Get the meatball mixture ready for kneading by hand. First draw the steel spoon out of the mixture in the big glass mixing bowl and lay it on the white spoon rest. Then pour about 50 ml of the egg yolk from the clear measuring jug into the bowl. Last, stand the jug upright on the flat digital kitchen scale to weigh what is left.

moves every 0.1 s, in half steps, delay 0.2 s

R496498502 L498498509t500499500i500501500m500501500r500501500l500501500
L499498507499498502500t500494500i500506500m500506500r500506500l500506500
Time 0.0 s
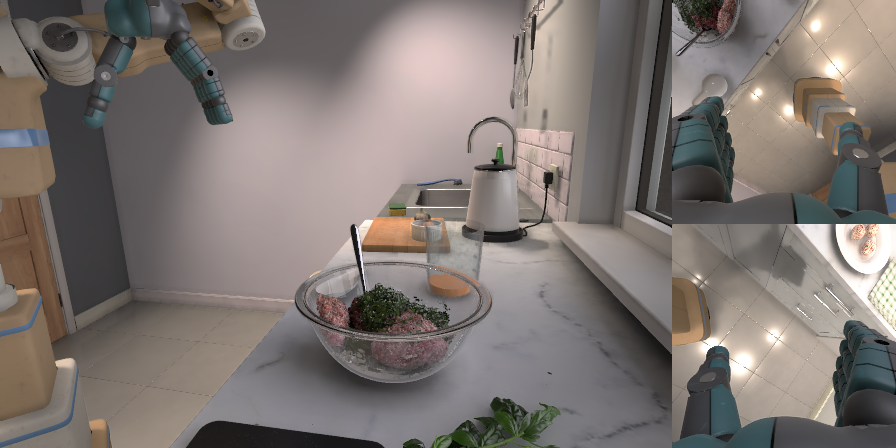C513 R333535269543590489535473410156t500404681i543593684m514593684r486593684l457593684e261512336 L430490416500600500413500451156t500597680i543407683m514407683r486407683l457407683e446437496

L502498504499496504500t500488500i500512500m500512500r500512500l500512500
L506500499498492512500t500488500i500512500m500512500r500512500l500512500
L511504496496488517500t500489500i500511500m500511500r500511500l500511500
R499496502 L518508491494484523500t500490499i500511500m500511500r500511500l500511500
L520508488493480528500t500490500i500511500m500511500r500511500l500511500
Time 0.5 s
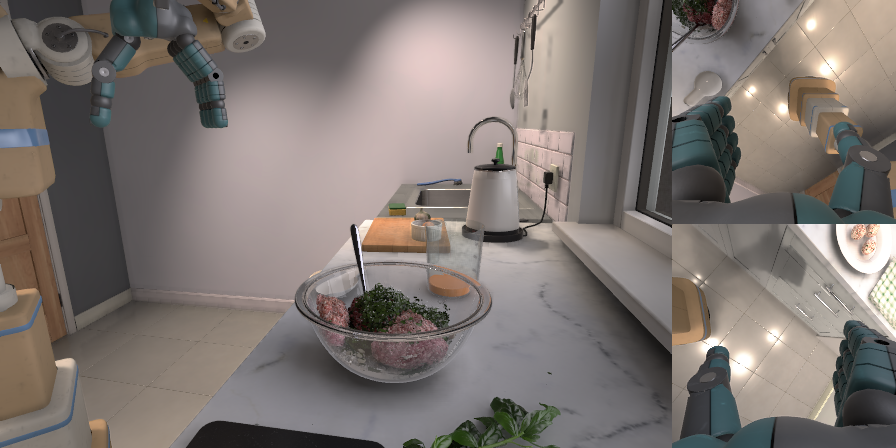C513 R333535269542590489535473410156t500404681i543593684m514593684r486593684l457593684e261512336 L431491414494600499415494447142t500586681i543418684m514418684r486418684l457418684e446438496

L525510489493478528500t500490500i500511500m500511500r500511500l500511500
L529510487491478526500t500490500i500511500m500511500r500511500l500511500
L530510489490476525500t500490500i500511500m500511500r500511500l500511500
L533512488488474524500t500490500i500511500m500511500r500511500l500511500
L537512489487474523500t500490500i500511500m500511500r500511500l500511500
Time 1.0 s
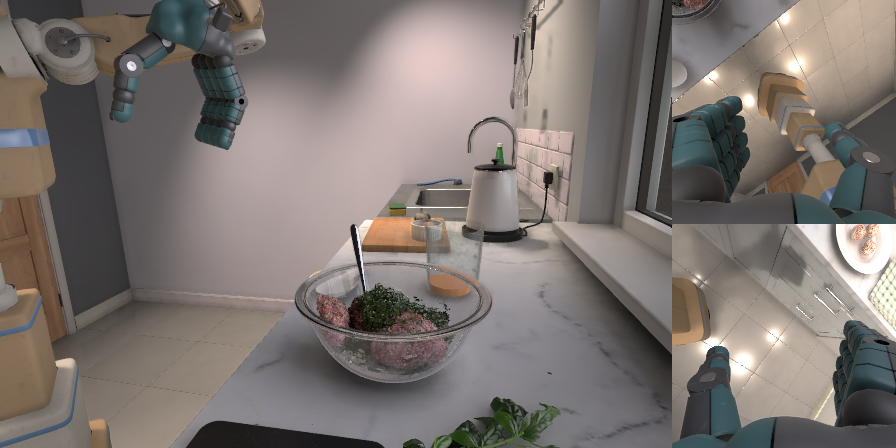C513 R334535269542590489535473410156t500404681i543593684m514593684r486593684l457593684e261512336 L439494409468594489432469433113t500573681i543434684m514434684r486434684l457434684e446440498

L540514489485474521500t500490500i500511500m500511500r500511500l500511500
L543514489485474519500t500490500i500511500m500511500r500511500l500511500
L543514489483474517500t500490500i500512500m500512500r500512500l500512500
L546512488482472516500t500490500i500512500m500512500r500512500l500512500
L549512488481470513500t500489500i500512500m500512500r500512500l500512500
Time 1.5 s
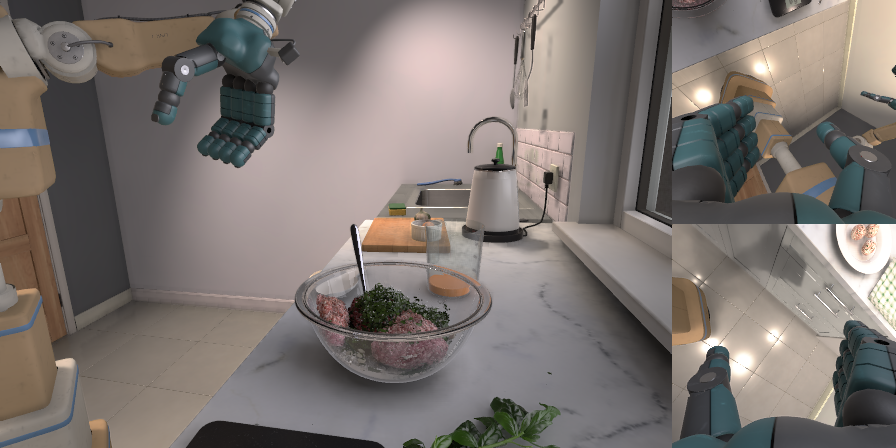C513 R334535269542590489535473410156t500404681i543593684m514593684r486593684l457593684e261512336 L451499404454582468459448425085t500561681i543449684m514449684r486449684l457449684e445444501

L550512487480470509500t500489500i500512500m500512500r500512500l500512500
L548512485478472508500t500489500i500506500m500506500r500506500l500506500
L548508485476472507500t500488499i500505499m500505499r500505499l500505499
L548506485478470505500t500488499
L548504485477470502500t500498499i500503499m500503499r500503499l500503499
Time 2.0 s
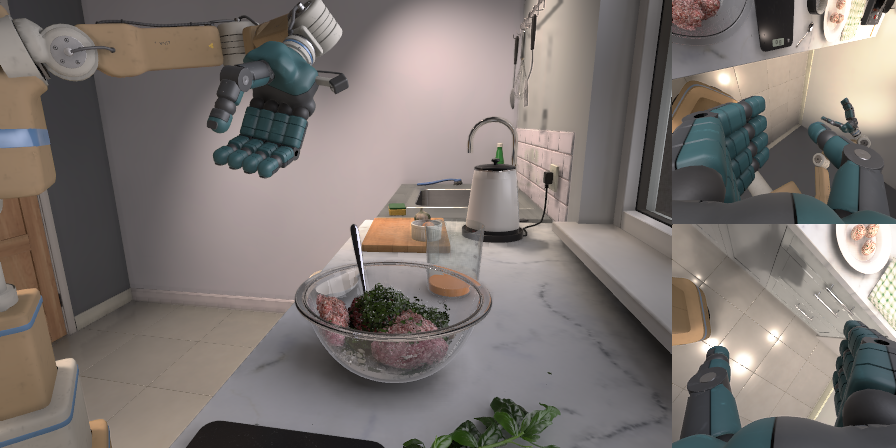C513 R333535269542590489535473410156t500404681i543593684m514593684r486593684l457593684e261512336 L466504398456567440487430430058t500548681i543464684m514464684r486464684l457464684e444448504

L545502483476470501500t500492498i500505499m500505499r500505499l500505499
L545500483476470498500t500496500i500501500m500501500r500501500l500501500
L542498483477470497500t500494499i500501500m500501500r500501500l500501500
L541496485478470495500t500488498i500503500m500503500r500503500l500503500
L538494485480468496500t500500501i500499500m500499500r500499500l500499500
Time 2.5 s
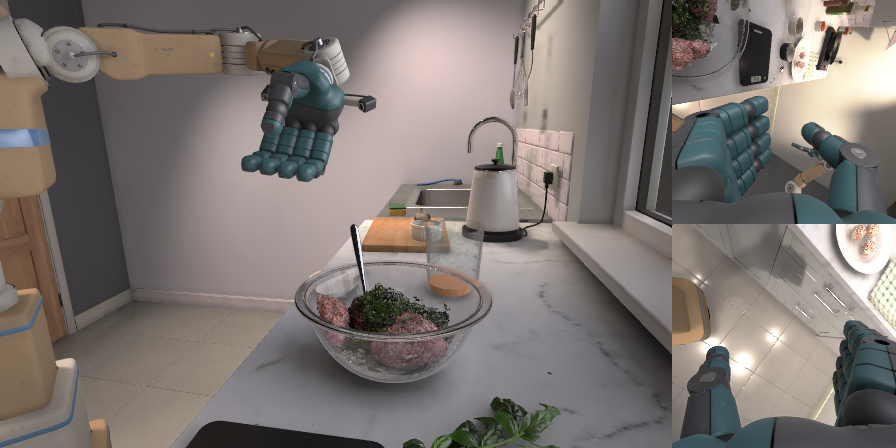C513 R334535269542590489535473410156t500404681i543593684m514593684r486593684l457593684e261512336 L481506392475551417506416447044t500539680i543468683m514468683r486468683l457468683e443453507

L536496488480466496500t500495499i500501500m500501500r500501500l500501500
L535498492483466496500t500503502i500497501m500497501r500497501l500497501
L531498497487468494500t500502501
L524498502490472497500
L515496504491478498500i500499500m500499500r500499500l500499500
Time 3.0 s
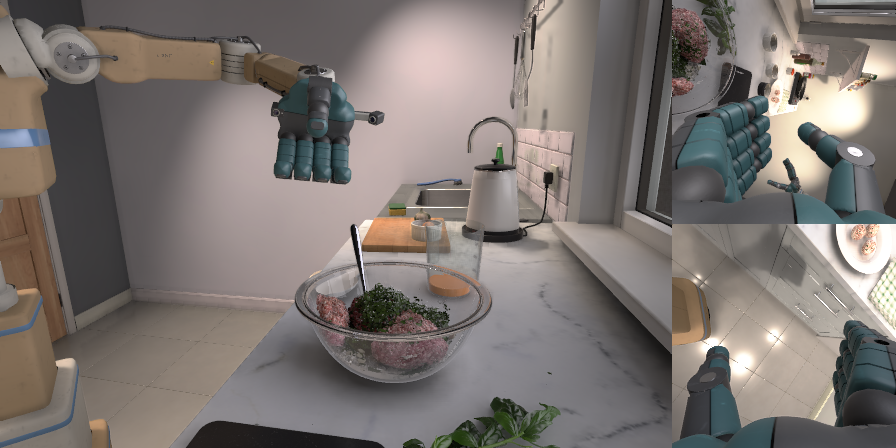C513 R333535269542590489535473410156t500404681i543593684m514593684r486593684l457593684e261512336 L494507387504535406517407466040t500535680i543468683m514468683r486468683l457468683e441457511

L506496505494484498500
L499496507
L494492508500498500500
hold
hold
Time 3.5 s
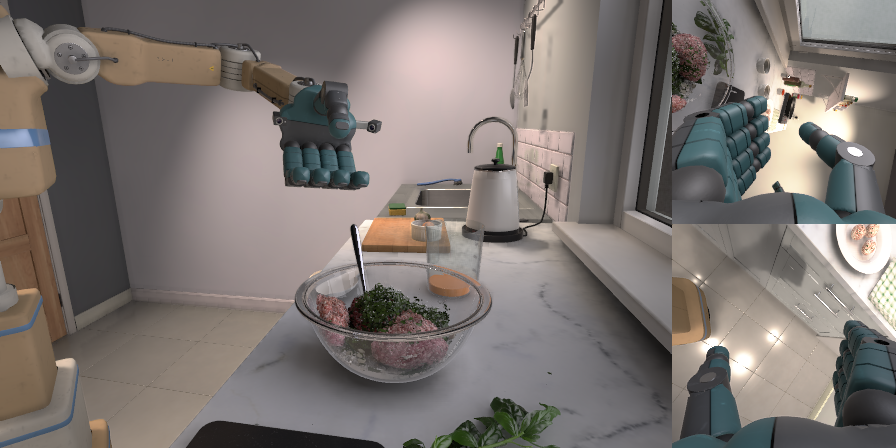C513 R333535269542590489535473410156t500404681i543593684m514593684r486593684l457593684e261512336 L499508386519530406520405474043t500536680i543467684m514467684r486467684l457467684e440460512

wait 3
L492494509500498500500
L495498512500494503500
L500502516499490507500
L504506517500484510500
L509512520500480513500
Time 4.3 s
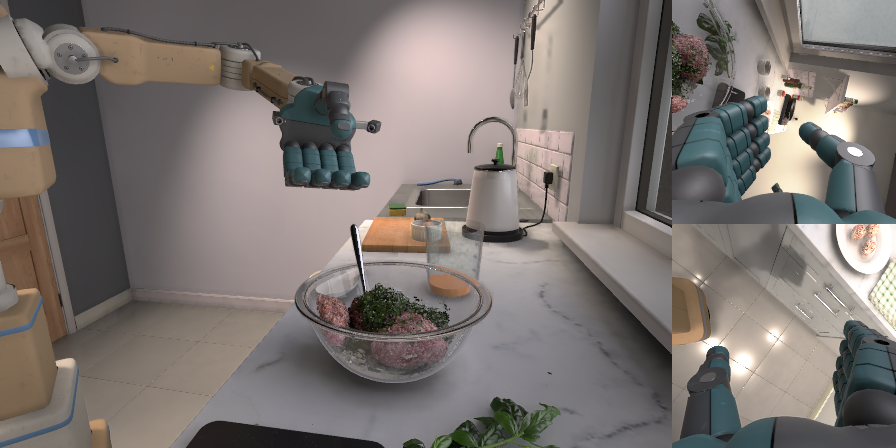C513 R334535269542590489535473410156t500404681i543593684m514593684r486593684l457593684e261512336 L500508386520530407522406474043t500536680i543467684m514467684r486467684l457467684e440460512

L512516526500476516500
L515518533499470517500
L517518540498464519500
L519520546495460522500
L519520552492456522500
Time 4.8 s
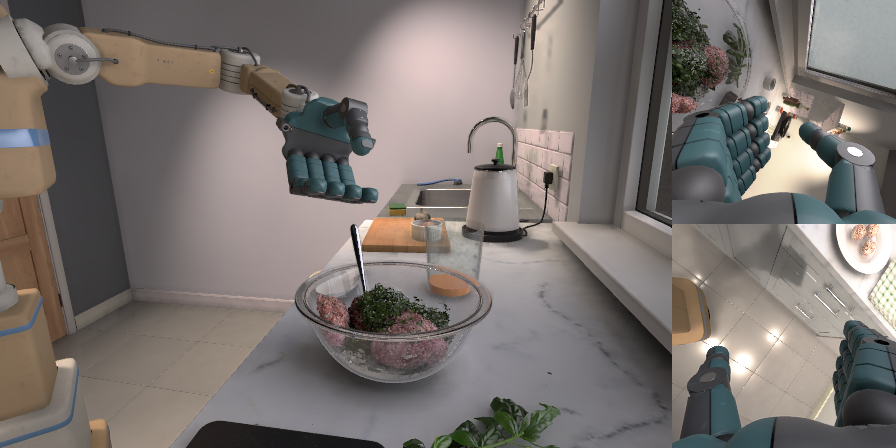C513 R334535269542590489535473410156t500404681i543593684m514593684r486593684l457593684e261512336 L505514390535533412539410481043t500536680i543467684m514467684r486467684l457467684e439462514

L519518562489452522500
L518516569485450521500
L517512574482448519500
L515510580479446516500
L511504584476444514500
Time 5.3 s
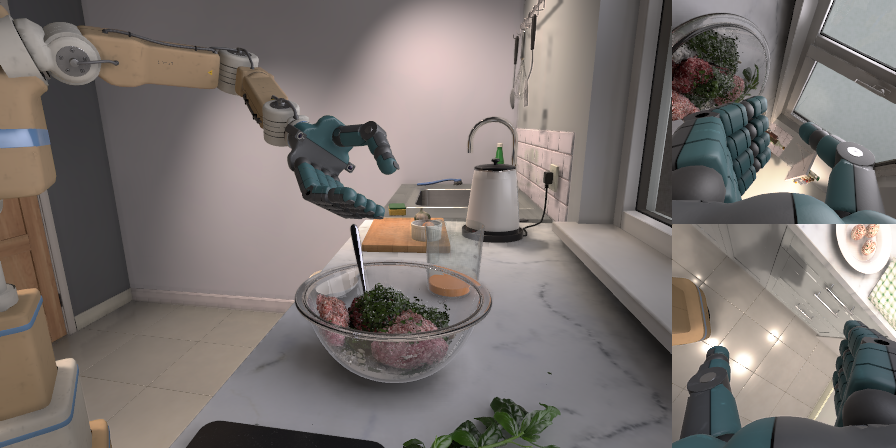C513 R334535269542590489535473410156t500404681i543593684m514593684r486593684l457593684e261512336 L514522403562537430559420511043t500536680i543467684m514467684r486467684l457467684e437462517

L509498587470442511500
L507492589465442508500
L504486589463440504500
L501482587460440501500
L502484579455438502500
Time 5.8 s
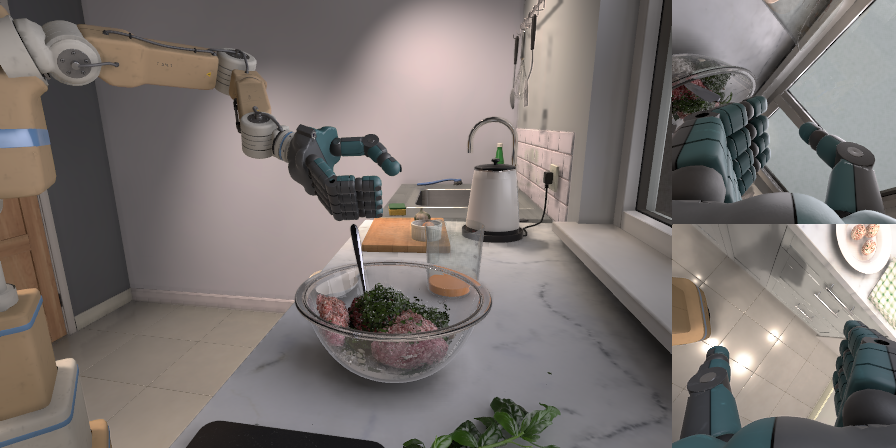C513 R333535269542590489535473410156t500404681i543593684m514593684r486593684l457593684e261512336 L518523426586531461550438560043t500536680i543467684m514467684r486467684l457467684e435462520

L499492558449438505500
L491506526445446507500
L484514494442456507500
L477514478439462504500
L470508473439468499500
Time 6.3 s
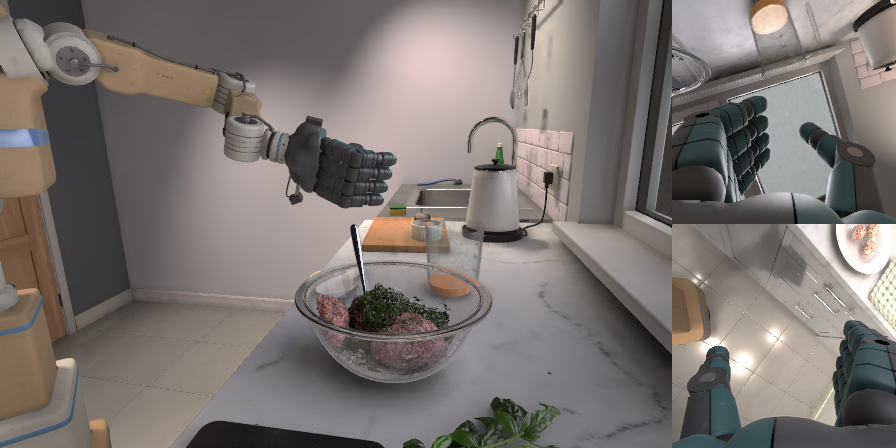C513 R334535269542590489535473410156t500404681i543593684m514593684r486593684l457593684e261512336 L519522443596528500507476597043t500536680i543467684m514467684r486467684l457467684e432478519

L468504473440472495500
L470498480447476492500
L473496486455480494500
L476496488464484494500
L479496491469486493500
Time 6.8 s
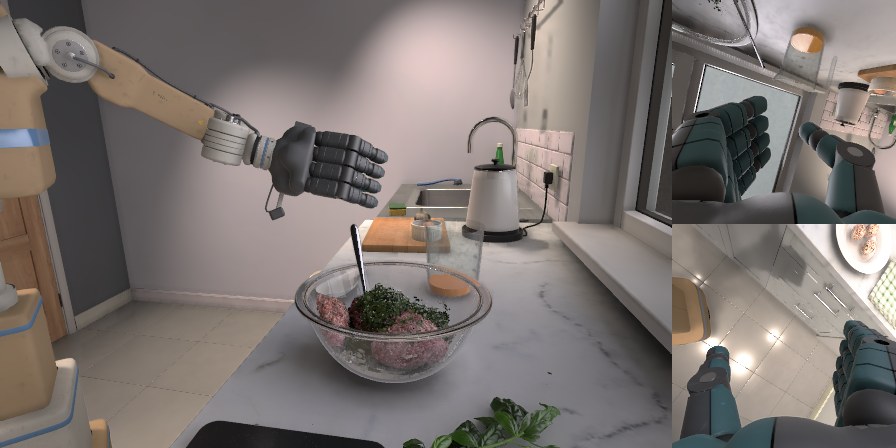C513 R333535269542590489535473410156t500404681i543593684m514593684r486593684l457593684e261512336 L512525436594531512478533592043t500536680i543467684m514467684r486467684l457467684e428501509

L485494493475490495500
L488494495484492497500
L491496498491496498500
L494496501
hold
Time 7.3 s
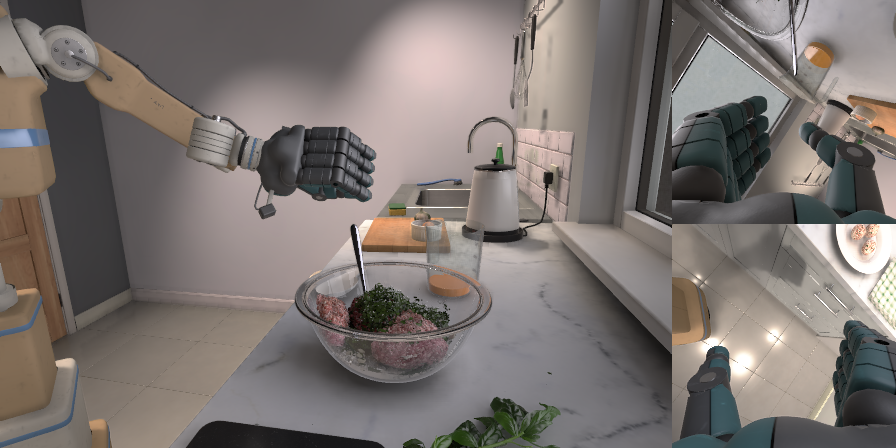C513 R333535269542590489535473410156t500404681i543593684m514593684r486593684l457593684e261512336 L508525434594531515469557576043t500536680i543467684m514467684r486467684l457467684e425509505

L497494503500500500500
hold
L497496500t500499500i500506500m500506500r500506500l500506500
Li500505502m500505502r500505502l500505502
Li500505502m500505502r500505502l500505502
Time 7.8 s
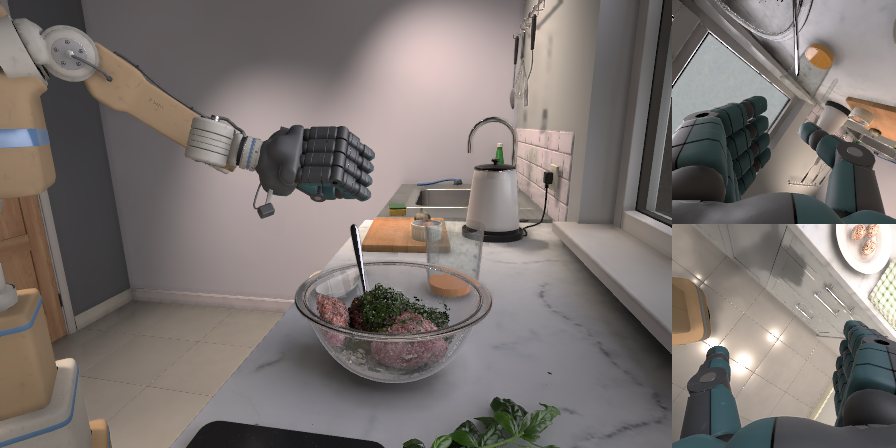C513 R334535269542590489535473410156t500404681i543593684m514593684r486593684l457593684e261512336 L507525434594531515469558575043t500536680i543467684m514467684r486467684l457467684e425509505

Li500505502m500505502r500505502l500505502
Li500508500m500508500r500508500l500508500
Li500509499m500509499r500509499l500509499
Li500510499m500510499r500510499l500510499
Li500509498m500509498r500509498l500509498
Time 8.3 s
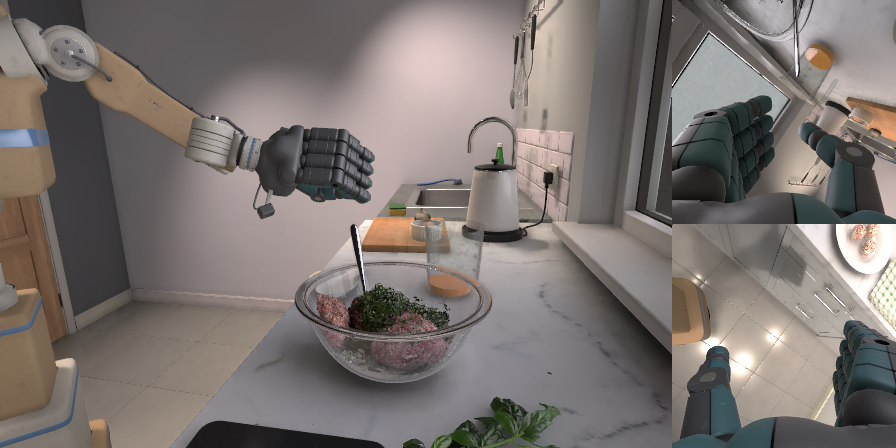C513 R334535269542590489535473410156t500404681i543593684m514593684r486593684l457593684e261512336 L507525433594531515469558575035t500535680i543474686m514474686r486474686l457474686e425509505

hold
Li500504499m500504499r500504499l500504499
hold
hold
hold
hold
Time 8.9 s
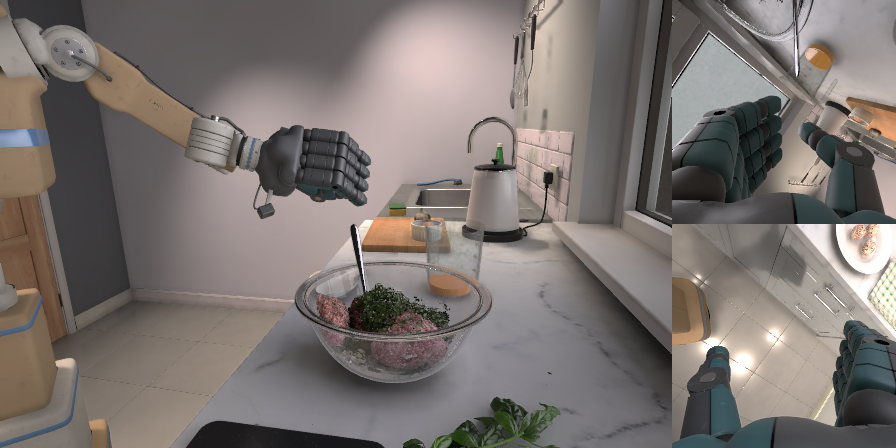C513 R334535269542590489535473410156t500404681i543593684m514593684r486593684l457593684e261512336 L507525433594531515469558575023t500535680i543487683m514487683r486487683l457487683e425509505

L495494503
L495492503
L495492503
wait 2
L496500499
L493506496
L491516492503500500500
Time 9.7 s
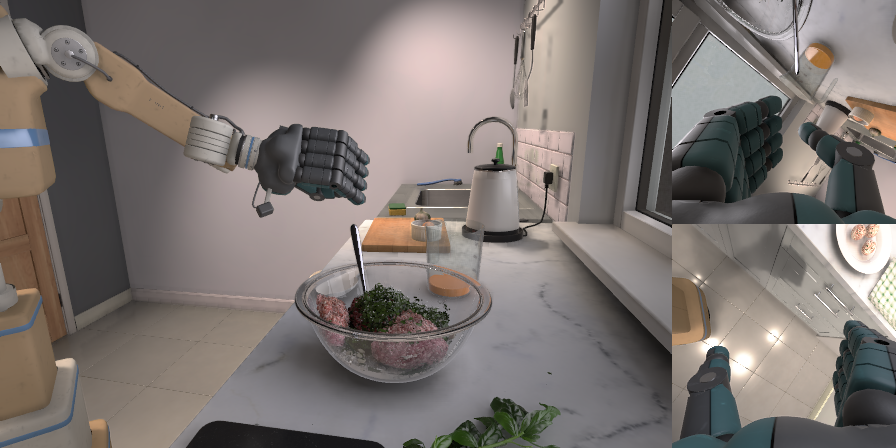C513 R333535269542590489535473410156t500404681i543593684m514593684r486593684l457593684e261512336 L507524434594531515469558575023t500535680i543487683m514487683r486487683l457487683e425508505

L489524488
L492536478503502500500
L497544469
L502548463
L503548461
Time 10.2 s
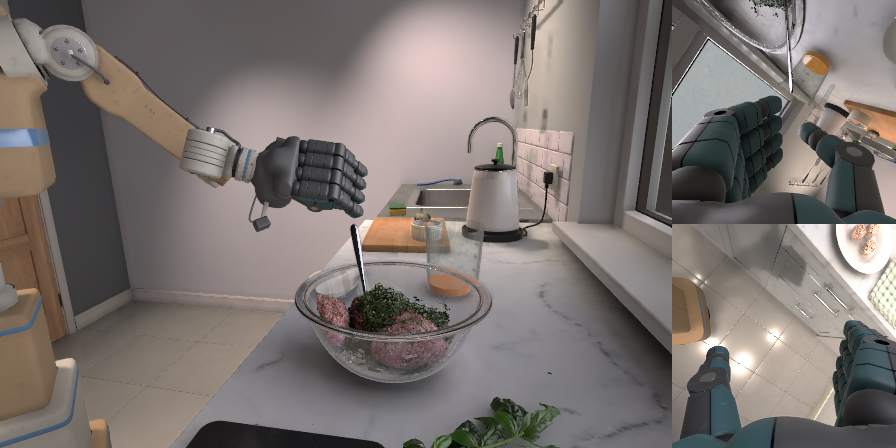C513 R333535269542590489535473410156t500404681i543593684m514593684r486593684l457593684e261512336 L505531430594531515469556576023t500535680i543487683m514487683r486487683l457487683e419518500

L501540467
L500532474
L500520484
L499510492
L497502497
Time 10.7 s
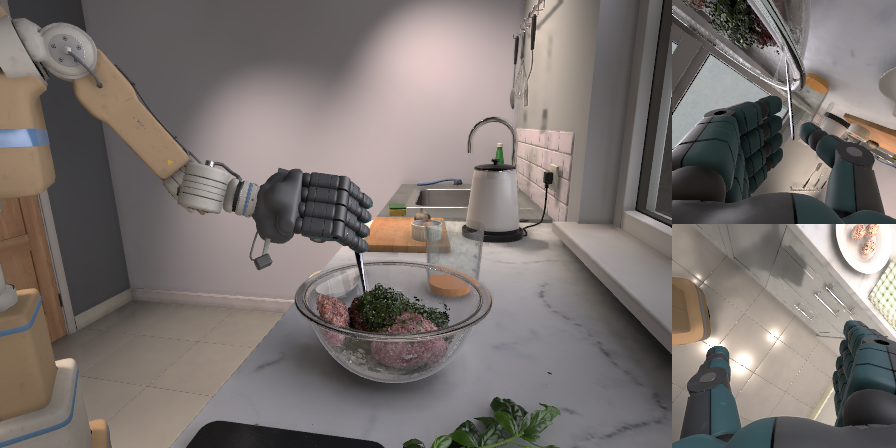C513 R334535269542590489535473410156t500404681i543593684m514593684r486593684l457593684e261512336 L506544420594531515469556577022t500535680i543487683m514487683r486487683l457487683e410530487

hold
hold
L494496501
L493494502
L493494502
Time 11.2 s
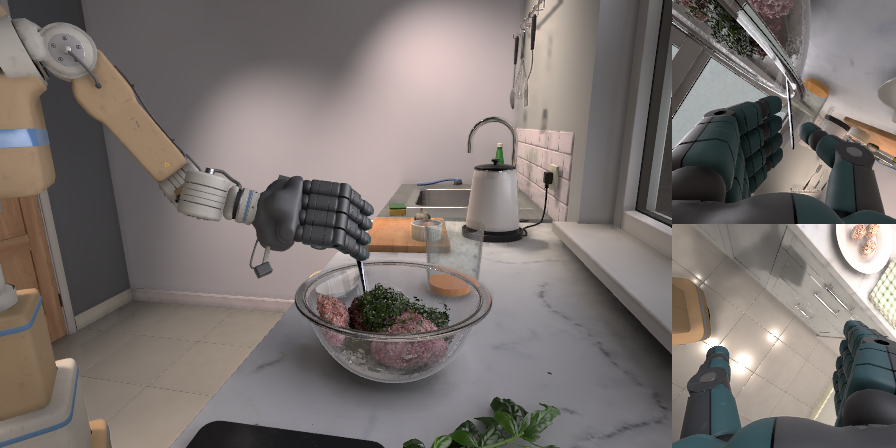C513 R333535269542590489535473410156t500404681i543593684m514593684r486593684l457593684e261512336 L506546419594531515469556577022t500535680i543487683m514487683r486487683l457487683e409531485

hold
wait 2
Lt500488501i500511495m500511495r500511495l500511495
hold
Lt500488500i500510495m500510495r500510495l500510495
Lt500489500i500507496m500507496r500507496l500507496
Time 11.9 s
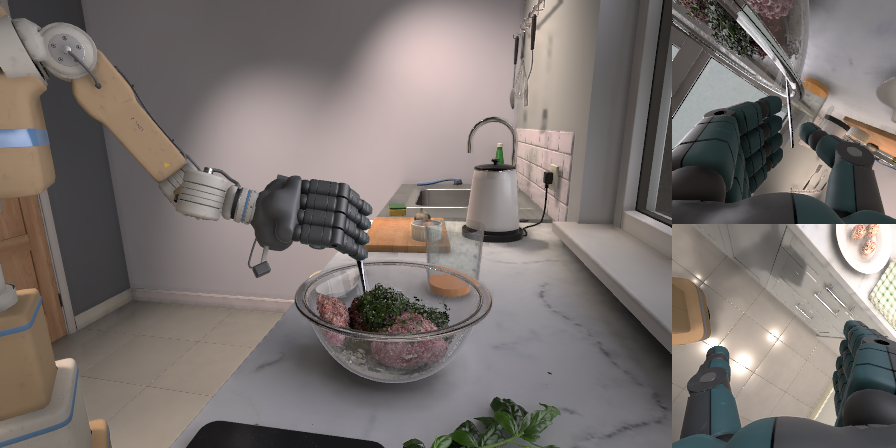C513 R334535269542590489535473410156t500404681i543593684m514593684r486593684l457593684e261512336 L506546419594531515469556577020t500534681i543488683m514488683r486488683l457488683e409531485

Lt500492499i500505496m500505496r500505496l500505496
Lt500492499i500505496m500505496r500505496l500505496
Lt500489498i500505496m500505496r500505496l500505496
Lt500485496i500506495m500506495r500506495l500506495
Lt500483496i500508495m500508495r500508495l500508495
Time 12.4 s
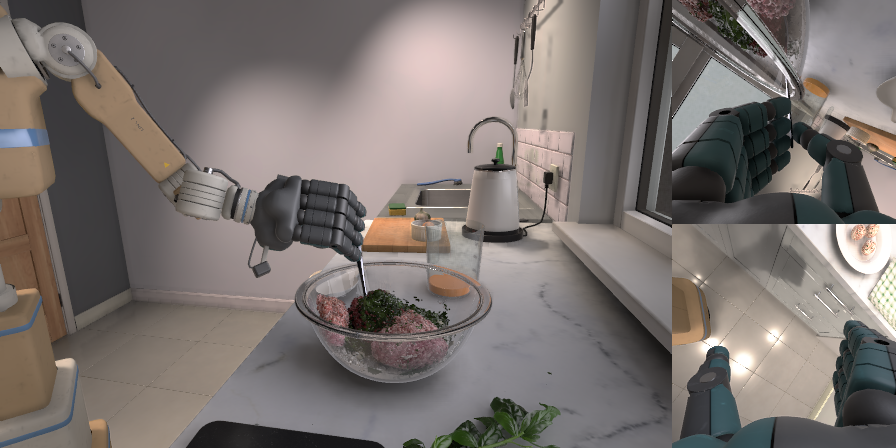C513 R334535269542590489535473410156t500404681i543593684m514593684r486593684l457593684e261512336 L506546419594531515469556577000t500523681i543499677m514499677r486499677l457499677e409531485

Lt500482494i500509494m500509494r500509494l500509494
Lt500481493i500511493m500511493r500511493l500511493
Lt500479491i500512493m500512493r500512493l500512493
hold
L497494503
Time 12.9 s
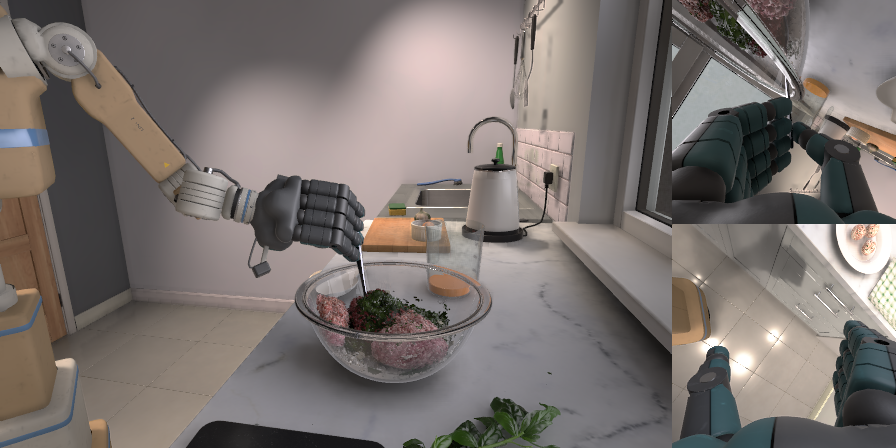C513 R334535269542590489535473410156t500404681i543593684m514593684r486593684l457593684e261512336 L506546419594531514469556577000t500521682i543500675m514500675r486500675l457500675e409531485

L496490505t500495497i500503498m500503498r500503498l500503498
L495486509t500493497i500504498m500504498r500504498l500504498
L494478513t500489495i500505497m500505497r500505497l500505497
L495470519t500485493i500507496m500507496r500507496l500506496
L494464523t500481492i500508495m500508495r500508495l500508495
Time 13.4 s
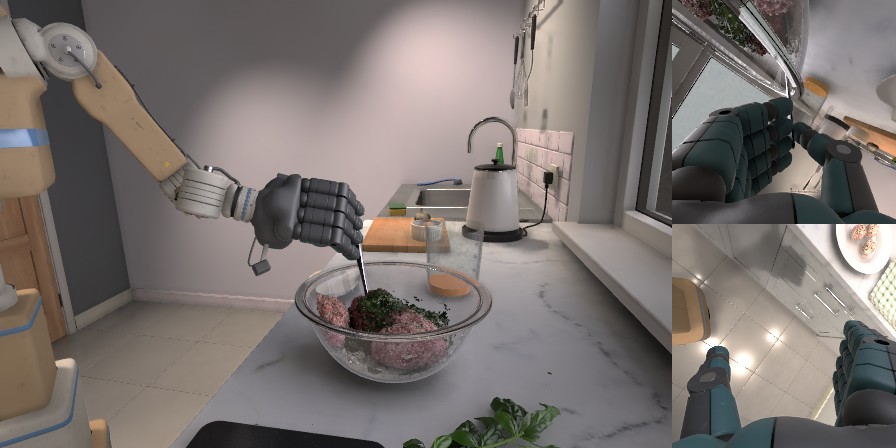C513 R334535269542590489535473410156t500404681i543593684m514593684r486593684l457593684e261512336 L506545420594531514469556577000t500523681i543501675m514501675r486501675l457501675e409530486

L492460525t500479492i500509495m500509495r500509495l500509495
L492458525
L492456525
L495450525t500493500i500501500m500501500r500501500l500501500
L500442526499498502500t500489498m500501499r500501499
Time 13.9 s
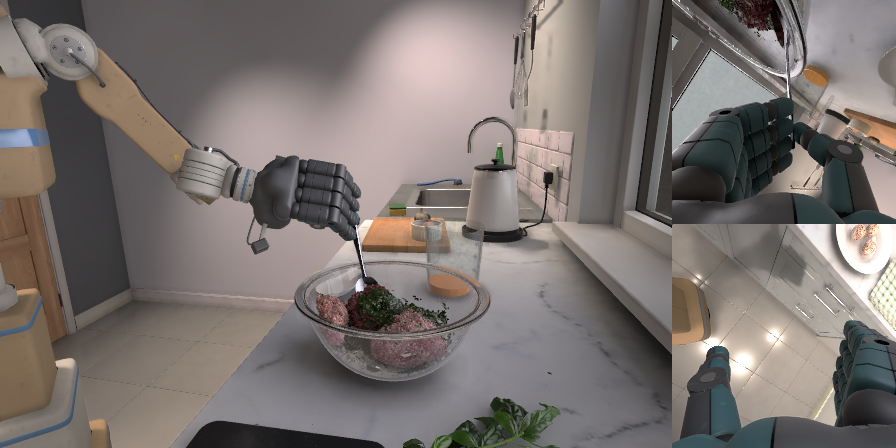C513 R334535269542590489535473410156t500404681i543593684m514593684r486593684l457593684e261512336 L505537426594531514469556577000t500523681i543502674m514502674r486502674l457502674e414524494

L501436527499498504500t500486498i500502499m500502499r500502499l500502499
L503432528499498504500t500483496i500503498m500504498r500504498l500503498
L507434529498498506500t500481494i500506496m500506496r500506496l500505496
L517442532496498507500t500479491i500507495m500508495r500508495l500507495
L533456535495498512500
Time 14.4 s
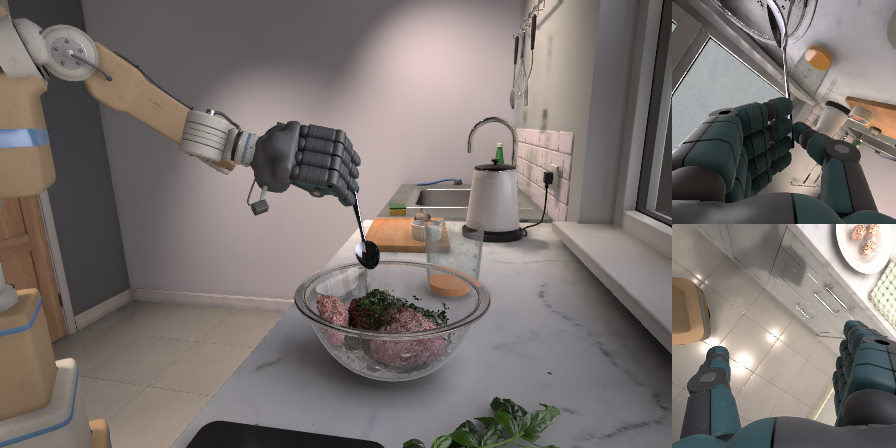C513 R334535269542590489535473410156t500404681i543593684m514593684r486593684l457593684e261512336 L506522433593534515468556576000t500522682i543500675m514500675r486500675l457500675e427506504

L551476539493498518500
L568498543490496525500t500496496i500503498m500503498r500504498l500503498
L580512545489494530500t500494495i500505498m500505498r500505498l500505498
L584518546487496531500t500493495i500506497m500507497r500507497l500506497
L583520547485496531500t500488494i500508497m500508497r500508497l500507497
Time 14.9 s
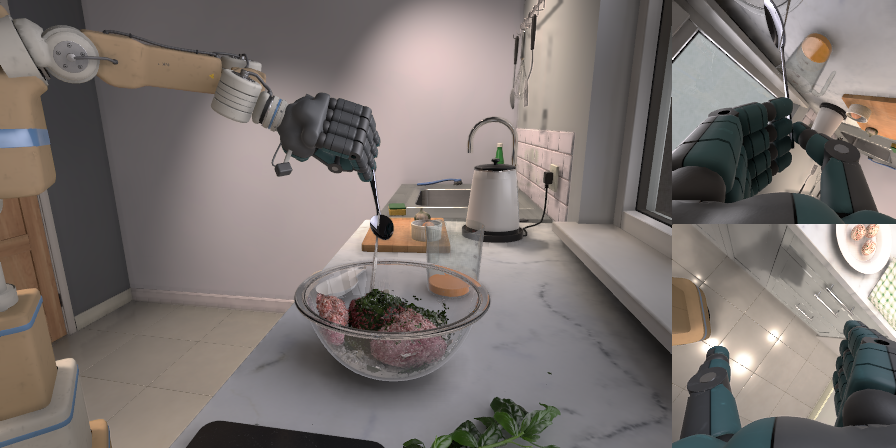C513 R334535269542590489535473410156t500404681i543593684m514593684r486593684l457593684e261512336 L518515442587547514458555572000t500521682i543501675m514501675r486501675l457501675e441462511

L576520549485496531500t500483493i500507497m500507497r500507497l500507497
L556528551485498531500t500480493i500506497m500506497r500506497
L524538556487498531500
L492546560487498531500t500492500i500498500m500498500r500498500l500498500
L460554561486498533500t500487499i500497500l500497500
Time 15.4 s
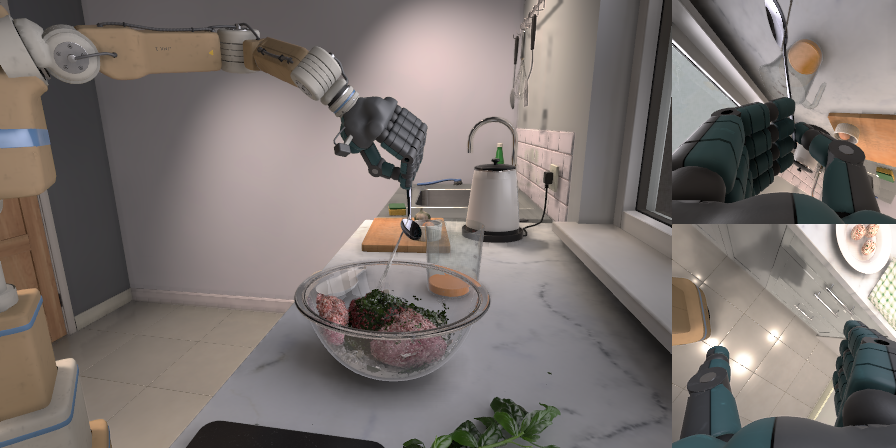C513 R334535269542590489535473410156t500404681i543593684m514593684r486593684l457593684e261512336 L540523454568573510439549563000t500524681i543504674m514504674r486504674l457504674e442450509

L441556563486498533500m500497500r500497500l500497500
L434556565488496534500t500485497i500500498m500500498r500500498l500500498
L434556565488496534500t500482494i500503497m500504497r500503497l500503497
L434556562486496535500t500481492i500507496m500508496r500507496l500507496
L438552560486496533500
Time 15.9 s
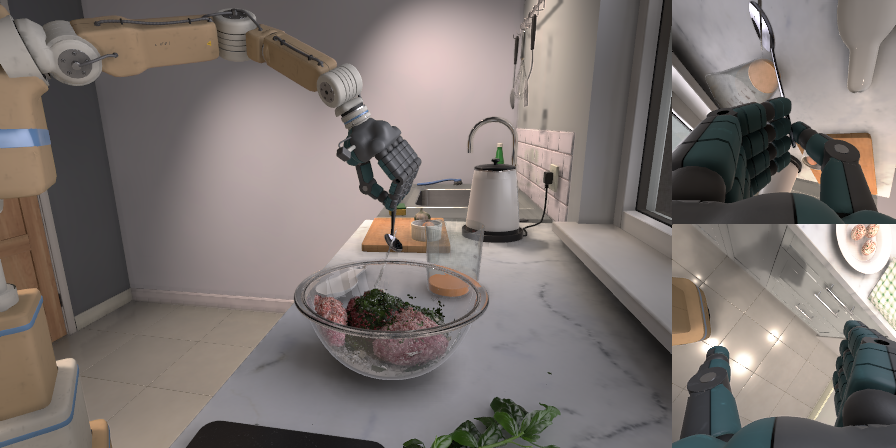C513 R333535269542590489535473410156t500404681i543593684m514593684r486593684l457593684e260512336 L532540470543590501424535555000t500521682i543499675m514499675r486499675l457499675e440441509

L443546554489498530500t500499497i500505499m500505499r500505499l500505499
L450536545491500524500t500498496i500506500m500506500r500506500l500506500
L464522528494500516500t500498496
L477508515498500509500t500494495i500506500m500506500r500506500l500506500
Lt500489494i500506498m500506498r500506498l500506498
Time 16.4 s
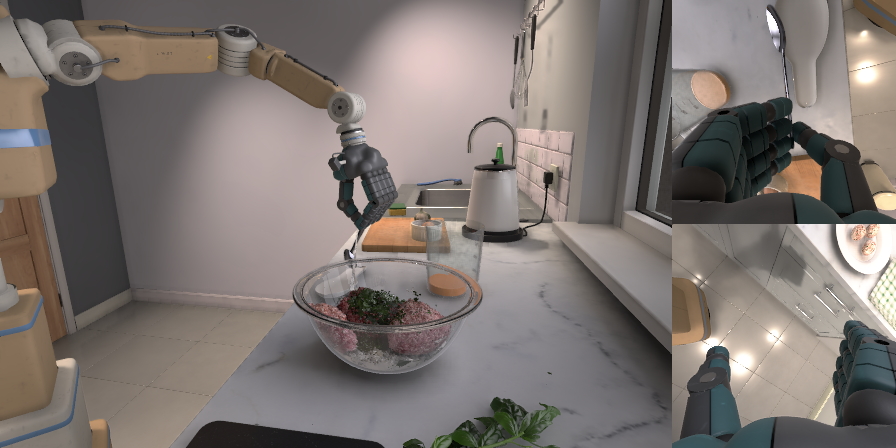C513 R334535269542590489535473410156t500404681i543593684m514593684r486593684l457593684e261512336 L517556485516598490415519549000t500523682i543501674m514501674r486501674l457501674e437450516

Lt500483494i500505497m500505497r500505497l500505497
hold
hold
Lt500490500i500496499m500496499r500496499l500496499
Lt500490501i500494500m500494500r500494500l500494500
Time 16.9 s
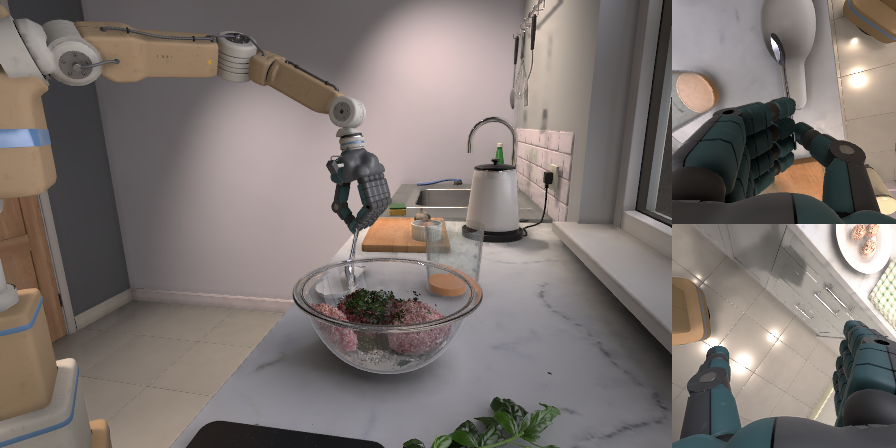C513 R333535269542590489535473410156t500404681i543593684m514593684r486593684l457593684e261512336 L515558487512599490414515549000t500524680i543504675m514504675r486504675l457504675e437452517

L493492502
Lt500488499i500498498m500498498r500498498l500498498
L493494502t500488497i500504497m500504497r500504497l500504497
L493494502t500488496i500509496m500509496r500509496l500509496
hold
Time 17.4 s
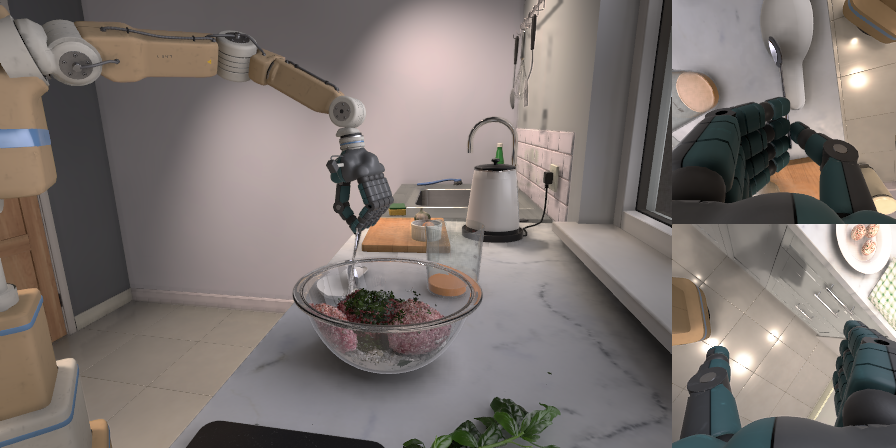C513 R334535269542590489535473410156t500404681i543593684m514593684r486593684l457593684e261512336 L515557487512599490414515549000t500519682i543497675m514497675r486497675l457497675e437452517

Lt500502496i500506500m500506500r500506500l500506500
L493492502497500500500t500506497i500506500m500506500r500506500l500506500
L493490502492502501500t500508497
L492492506483506502500t500502496i500505499m500505499r500505499l500505499
L491498508476510501500t500494496
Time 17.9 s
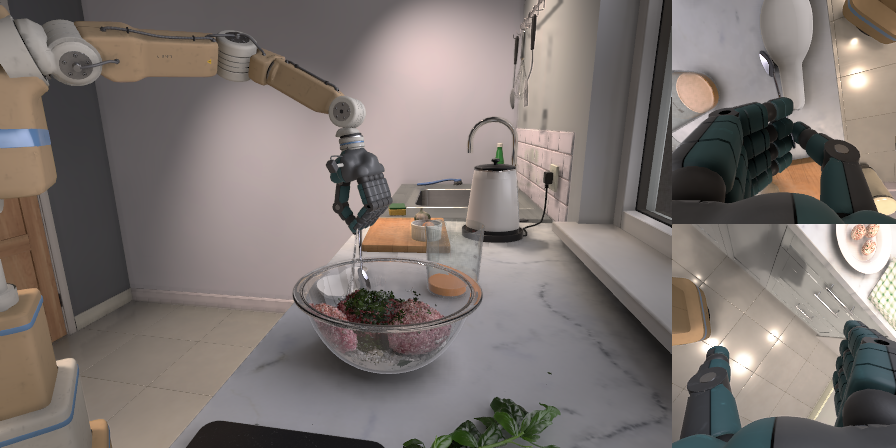C513 R334535269542590489535473410156t500404681i543593684m514593684r486593684l457593684e261512336 L515557487512599489414516549000t500522682i543502674m514502674r486502674l457502674e437452517

L488512511469512500500t500486496i500500499m500500499r500500499l500500499
L487526513467514499500
L487534513469514500500i500494500m500494500r500494500l500494500
L487534513472512500500i500494500m500494500r500494500l500494500
L488526508479508501500i500495499m500495499r500495499l500495499
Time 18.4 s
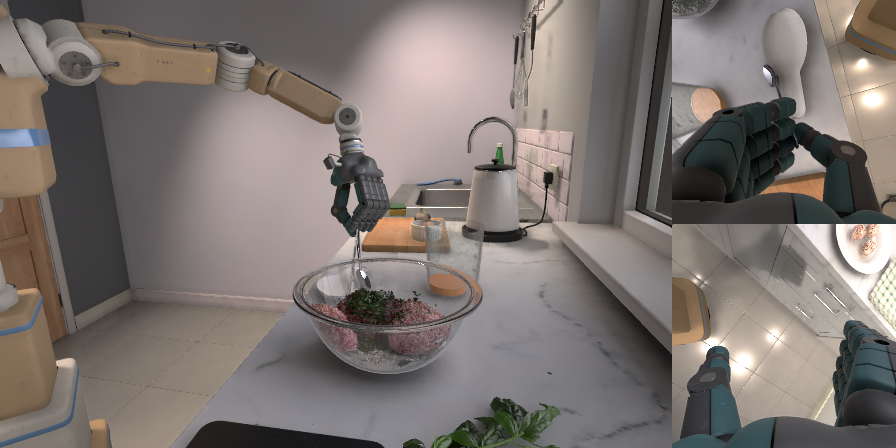C513 R333535269542590489535473410156t500404681i543593684m514593684r486593684l457593684e261512336 L513561489509594466419526552000t500524679i543504674m514504674r486504674l457504674e434460521

L491516505487506500500i500498499m500498499r500498499l500498499
L492506501493504499500i500503499m500503499r500503499l500503499
Li500507499m500507499r500507499l500507499
L495494503
Li500505499m500506499r500505499l500505499
